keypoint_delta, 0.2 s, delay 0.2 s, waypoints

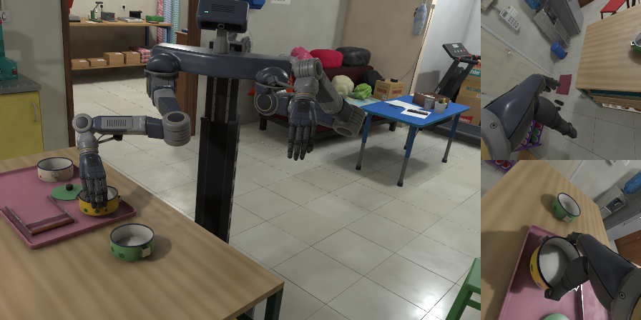R -400 695 1280, 0 100 0, 47 0 -89, 96, tips 16 -13 121, 21 118 116, 3 117 119, -13 114 117, -27 109 99. L 193 435 1190, 0 100 0, 13 0 99, 96, tips 15 12 123, 21 -106 124, 4 -106 125, -13 -107 122, -28 -104 102. Base. Camera 748, 4 38 92, 100 -9 0

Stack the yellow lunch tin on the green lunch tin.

R513474484509499503492499495t500530504i499484506m500488503r501495502l500502498 L501500501499500499499499499 B500500500
